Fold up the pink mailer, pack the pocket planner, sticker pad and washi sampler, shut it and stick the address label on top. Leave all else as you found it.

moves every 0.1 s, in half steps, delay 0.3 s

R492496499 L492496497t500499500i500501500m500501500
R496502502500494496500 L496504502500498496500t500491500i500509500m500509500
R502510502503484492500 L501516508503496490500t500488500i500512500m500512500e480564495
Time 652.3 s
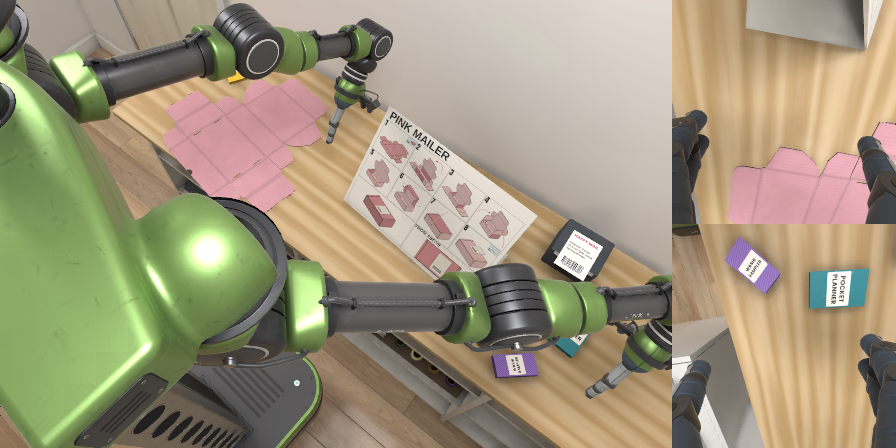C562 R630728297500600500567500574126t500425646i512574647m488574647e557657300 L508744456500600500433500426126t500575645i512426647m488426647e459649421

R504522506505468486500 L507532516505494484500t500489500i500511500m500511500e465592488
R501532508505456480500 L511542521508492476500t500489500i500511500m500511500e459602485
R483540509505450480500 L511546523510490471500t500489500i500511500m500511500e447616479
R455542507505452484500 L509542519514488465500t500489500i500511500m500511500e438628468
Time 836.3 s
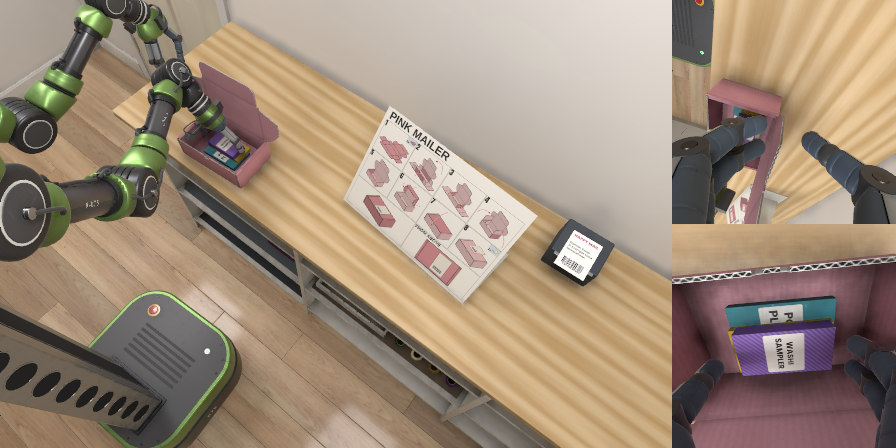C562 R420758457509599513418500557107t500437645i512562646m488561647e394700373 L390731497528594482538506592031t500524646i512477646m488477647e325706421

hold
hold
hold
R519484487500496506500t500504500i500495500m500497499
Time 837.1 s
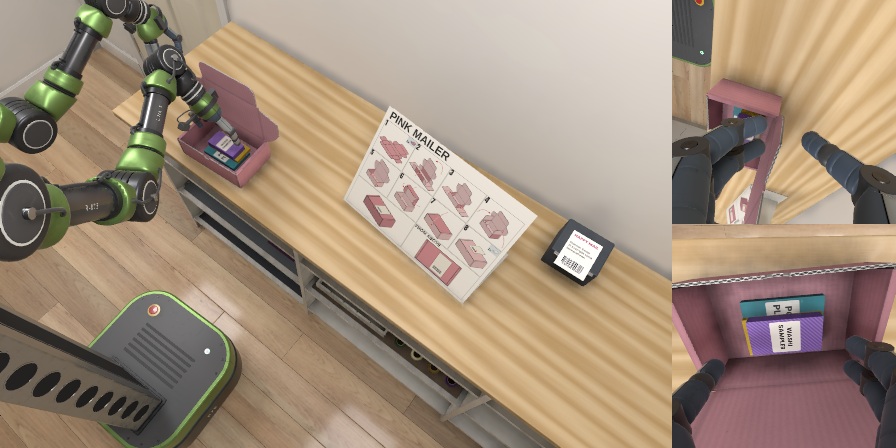C562 R421751455506599513417498555098t500442646i512557646m488557646e395702371 L390731497528594482538506592031t500524646i512477646m488477647e325706421

R591426428504454528500t500512500i500487500m500488500
R583432423504444526500t500512500i500488500m500488500
R575440425504438524500t500512500i500488500m500488500
R569454428505430520500t500512500i500488500m500488500
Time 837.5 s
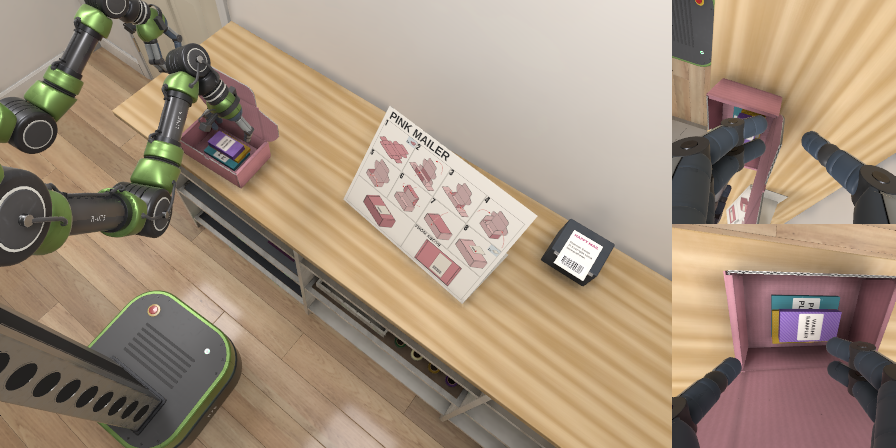C562 R436739445487598515409482537063t500459646i512539646m488540646e403705364 L390731497528594482538506592031t500524646i512477646m488477647e324706421

R564464434503426518500t500512500i500489500m500488500
R562478446507420512500t500504499i500497500m500497500
R562486464511418509500t500512496i500491498m500491498
R567494492520418499500t500502500i500499500m500499500
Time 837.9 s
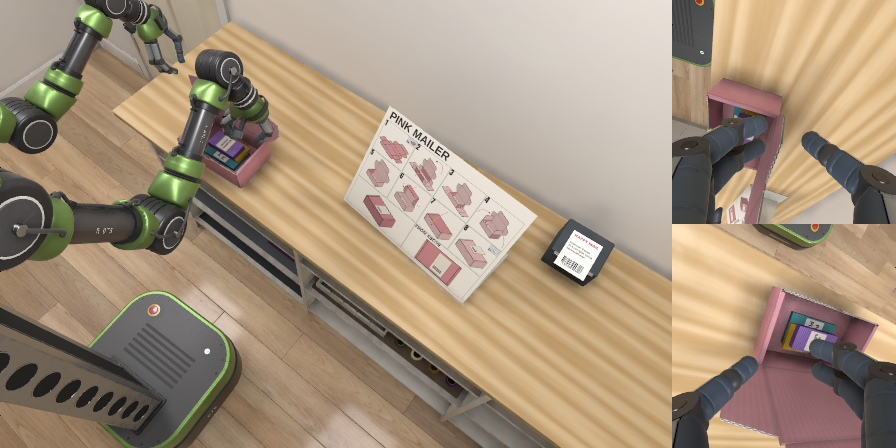C562 R445733435472595510404471505039t500472646i512527646m488528647e409707358 L390731497528594482538506592031t500524646i512477646m488477647e324706421

R573496521531422492500t500509498i500493499m500493499
R573498545537428486500t500497502i500501501m500500501
R573496557541436483500t500503500i500497500m500496500
R564496560539448482500t500496502i500502501m500501501
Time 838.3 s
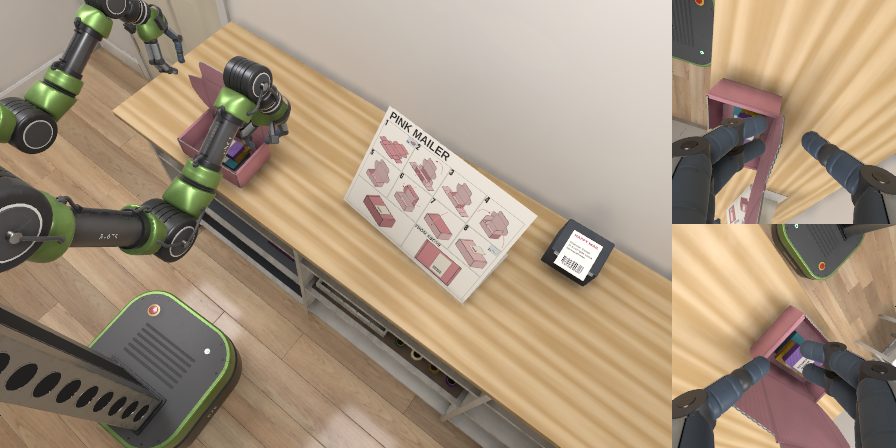C562 R456731432466594505413471461027t500479644i512522646m488523646e415707356 L390731497528594482538506592031t500524646i512477646m488477647e324706421

R551496553535462484500t500497501
R532498536525476490500
R517498519
R506498506i500501500m500501500
